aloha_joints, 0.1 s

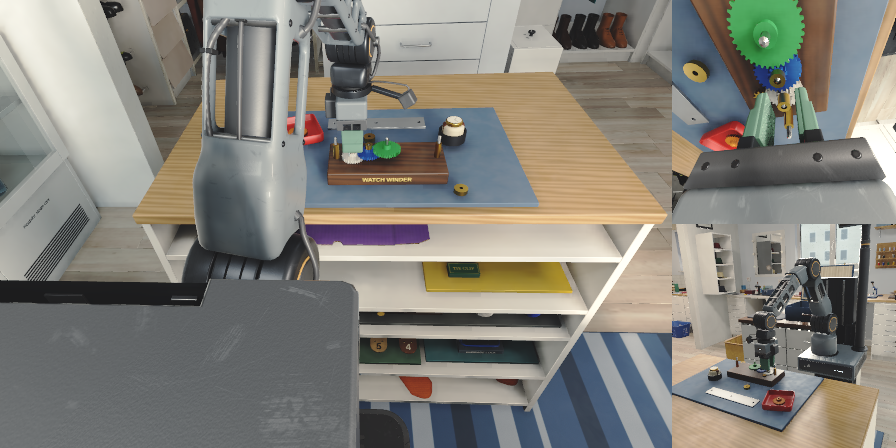R joints 12 21 108 0 51 -103, 479 -90 76, 0 0 -100, -100 -1 0, 26. Torso joints 457. Base. Camera -208 -115 503, 73 7 -68, 5 -100 -5
[0.212, 0.360, 1.889, 0.001, 0.895, -1.791, 0.27, 0.457, 0.000, 0.000, 0.000]

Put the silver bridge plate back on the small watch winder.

[0.215, 0.377, 1.816, 0.001, 0.952, -1.794, 0.32, 0.456, 0.000, 0.000, 0.000]
